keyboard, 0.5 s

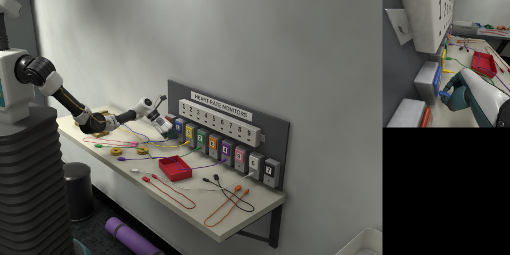R -77 913 1943, 45 85 28, 53 0 -85, 0, tips 14 37 123, 16 57 125, 6 45 63, -11 43 56, -22 42 51. Base. Camera 1829, 0 41 91, 100 -1 0

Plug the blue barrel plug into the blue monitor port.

> d3 w1 i1 e1
